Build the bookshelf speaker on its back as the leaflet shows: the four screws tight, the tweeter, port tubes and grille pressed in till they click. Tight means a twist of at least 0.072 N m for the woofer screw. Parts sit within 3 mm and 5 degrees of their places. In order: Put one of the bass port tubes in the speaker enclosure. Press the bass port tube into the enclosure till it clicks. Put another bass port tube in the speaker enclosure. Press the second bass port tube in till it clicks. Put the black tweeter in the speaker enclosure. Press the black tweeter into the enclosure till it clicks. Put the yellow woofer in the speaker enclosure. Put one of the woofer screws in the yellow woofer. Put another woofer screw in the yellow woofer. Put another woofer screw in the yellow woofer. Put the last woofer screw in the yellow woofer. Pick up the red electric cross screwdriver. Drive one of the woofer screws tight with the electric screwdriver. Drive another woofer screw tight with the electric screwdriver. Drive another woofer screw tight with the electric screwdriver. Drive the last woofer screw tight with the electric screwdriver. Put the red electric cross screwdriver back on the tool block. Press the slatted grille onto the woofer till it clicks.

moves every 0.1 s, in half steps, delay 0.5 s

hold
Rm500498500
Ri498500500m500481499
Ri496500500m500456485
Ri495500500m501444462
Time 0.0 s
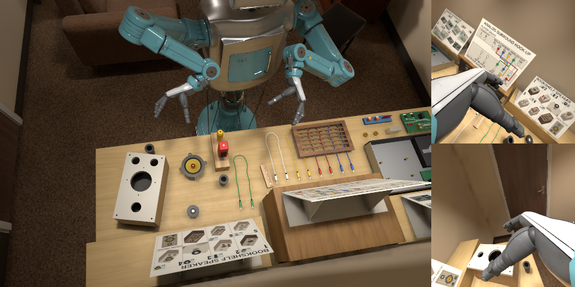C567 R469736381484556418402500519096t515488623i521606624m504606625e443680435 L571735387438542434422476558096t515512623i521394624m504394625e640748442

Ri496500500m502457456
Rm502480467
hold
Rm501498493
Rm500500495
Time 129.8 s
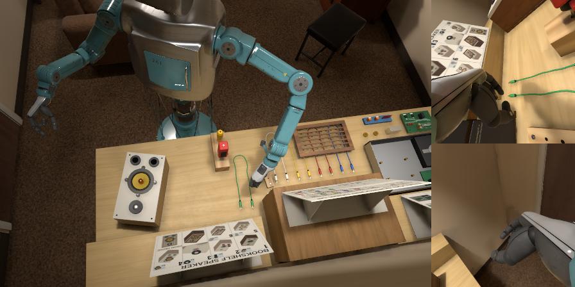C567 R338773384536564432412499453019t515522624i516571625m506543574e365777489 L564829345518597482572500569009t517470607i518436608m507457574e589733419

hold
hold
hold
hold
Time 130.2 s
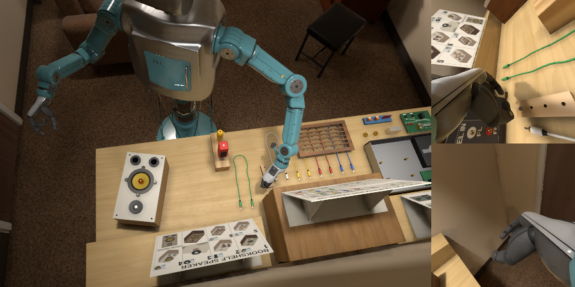C567 R338773384536564432412499453019t515522624i516571625m506543574e365777489 L579839347518597482572500570009t517470607i518436608m507457574e587746424

hold
hold
L500520500
L501538498
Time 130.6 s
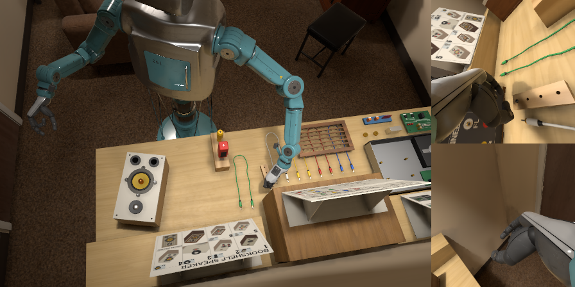C567 R338773384536564432412499453019t515522624i516571625m506543574e365777489 L581841347518597481572500570009t517470607i518436608m507457574e586749425

L498548499
L500542500
L500526500
L500510500
hold
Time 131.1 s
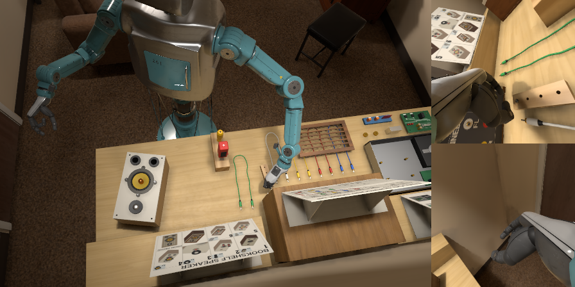C567 R338773384536564432412499453019t515522624i516571625m506543574e365777489 L582843347518597481572500570009t517470607i518436608m507457574e585750425

hold
hold
Lt500495500i500504501
hold
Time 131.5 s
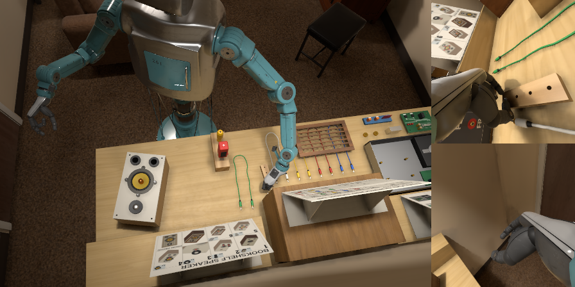C567 R338773384536564432412499453019t515522624i516571625m506543574e365777489 L582851347518597481572500570009t517470607i518436607m507457574e579759423

Li500505500
Li500505500
Lt500499500i500505500
Lt500504500i500505501
Li500505500
Li500505500
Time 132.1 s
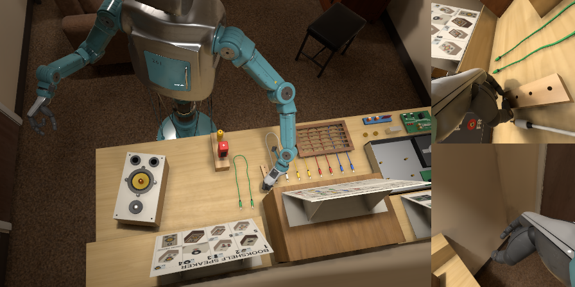C567 R338773384536564432412499453019t515522624i516571625m506543574e365777489 L581851346518597481572500570005t517467607i518438608m507457574e579758423

Lt500500499i500501500
Lt500496499i500502499m500500499
Lt501495498i501502498m500500497
hold
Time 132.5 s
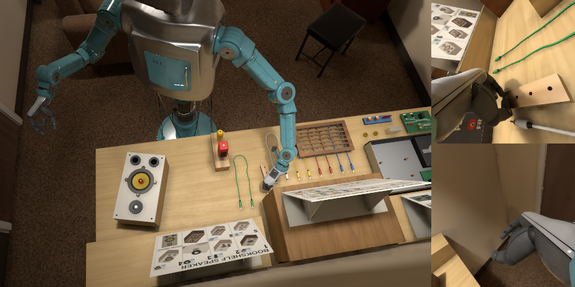C567 R338773384536564432412499453019t515522624i516571625m506543574e365777489 L581851346518597481572500570002t517467607i518444608m507457574e579758423

Lt501497499i501502499m500500497
Li500503499m500500497
Lm500500497
Lm500500497
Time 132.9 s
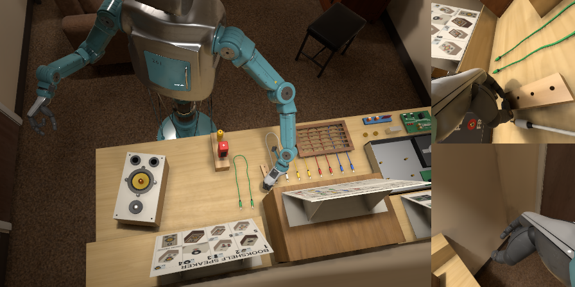C567 R338773384536564432412499453019t515522624i516571625m506543574e365777489 L581851347518597481572500570002t517468606i519446608m507457574e579758423

Lm500500497
hold
hold
L498494499t500498499m500499498
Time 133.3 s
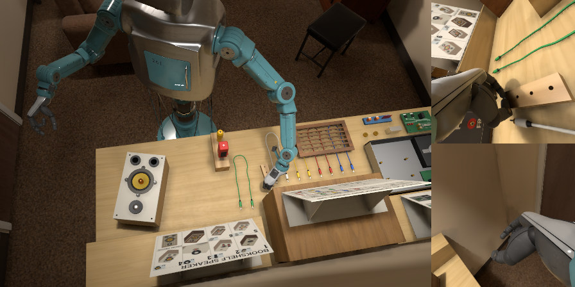C567 R338773384536564432412499453019t515522624i516571625m506543574e365777489 L582851347518597481572500570000t518465606i520446607m507457570e579758423

L498486499
L500478500
L497474500
L477466501t500497499i501504499
L456458500
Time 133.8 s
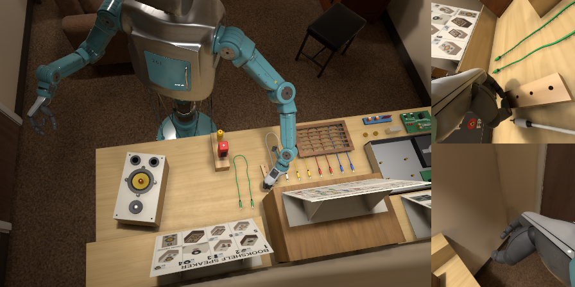C567 R338773384536564432412499453019t515522624i516571625m506543574e365777489 L582851347518597481572500570000t518465606i519446607m507456566e579758423

L434452502500502500500
L423448504
L432454506
L450466504
